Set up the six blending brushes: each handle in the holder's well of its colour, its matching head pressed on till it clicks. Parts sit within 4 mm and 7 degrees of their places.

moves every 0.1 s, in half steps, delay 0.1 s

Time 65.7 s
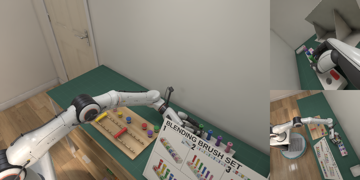C538 R575696416591540490490499401024t521544676i533589678m509590678r486559582l469557574e443635397

Rt500498501r500500506l501500505
Rr499501505l501500505
Rr499500503
Rr500500503l501500502
R487488503499498502500t500499500i500501500m500501500r500500502l500500502
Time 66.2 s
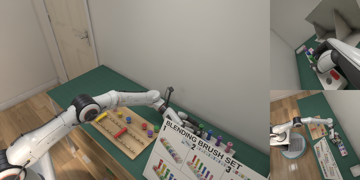C538 R575696416591540490490499401028t521541677i533591678m509591678r486558592l470555583e443635397

R469468509498496504500
R459456515494488508500
R462458521486478513500
R468468522482474518500l501500500
R470474523481472519500
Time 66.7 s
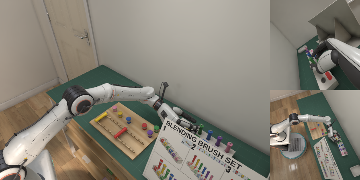C538 R568689420589545497500493400030t521541677i533592678m509592678r486558594l469555585e437621396

R471478521482470518500
R471480521482470518500
R468484519482470518500
R466486518482468518500
R465488516483468516500
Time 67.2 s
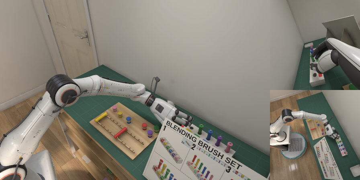C538 R558684428578562512534476409030t521541677i533592678m509592678r486558594l470555585e426601389

R463490515483468516500
R460492516483466516500
R460492513484466514500
R461492511485466512500
R461494511487466511500
